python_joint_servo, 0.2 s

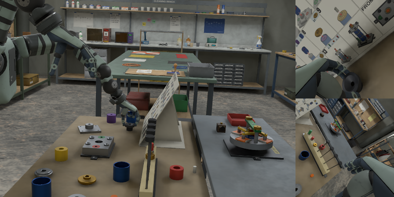R joints 158 -2 -86 113 -75 -27 -23, 339 -448 372, 0 0 -100, 100 0 0, 81, tips 13 -10 103, 18 89 104, 3 90 105, -11 90 102. L joints 105 31 39 85 26 14 -36, 612 232 33, 0 0 -100, -100 1 0, 40, tips 13 -10 104, 20 -63 106, 5 -63 105, -9 -34 52. Torso joints 709. Base. Camera 334 -1346 502, 22 95 -21, 98 -21 4
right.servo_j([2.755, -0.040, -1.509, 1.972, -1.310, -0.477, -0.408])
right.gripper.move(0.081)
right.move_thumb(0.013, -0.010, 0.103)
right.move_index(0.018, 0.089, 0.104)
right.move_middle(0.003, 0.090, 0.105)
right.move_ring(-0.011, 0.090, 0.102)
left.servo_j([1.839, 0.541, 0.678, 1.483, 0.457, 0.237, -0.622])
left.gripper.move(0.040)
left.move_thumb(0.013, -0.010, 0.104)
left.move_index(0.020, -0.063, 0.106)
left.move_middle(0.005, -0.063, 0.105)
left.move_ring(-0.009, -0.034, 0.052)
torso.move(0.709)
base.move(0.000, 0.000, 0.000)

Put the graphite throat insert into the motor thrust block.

left.servo_j([1.841, 0.541, 0.679, 1.486, 0.460, 0.238, -0.620])
left.gripper.move(0.025)
left.move_thumb(0.014, -0.026, 0.102)
left.move_index(0.019, -0.054, 0.104)
left.move_middle(0.005, -0.055, 0.103)
left.move_ring(-0.009, -0.034, 0.050)
